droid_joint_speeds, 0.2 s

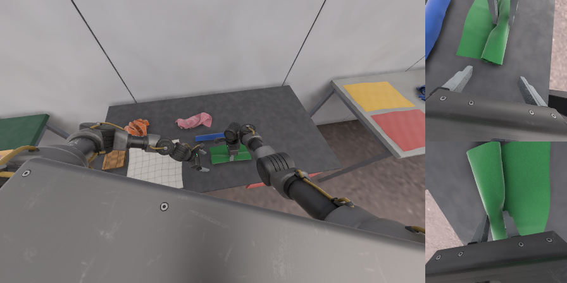R joints 38 -13 -24 31 -46 -82 -39, 483 -20 829, -22 -9 -97, 91 34 -24, 31. L joints 43 38 -97 95 -19 -20 51, 415 121 844, 22 -53 -82, -93 -38 0, 100. Torso joints 943. Base. Head 12 60. Camera 116 14 1622, 49 10 -87, 21 -98 0

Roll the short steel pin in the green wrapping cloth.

[0.00, 0.00, 0.01, 0.01, -0.01, -0.01, 0.01, 0.56, 0.00, 0.00, 0.00, 0.00, 0.00, 0.00, 0.00, 0.10, 0.000, 0.000, 0.000, 0.00, 0.00, 0.00]
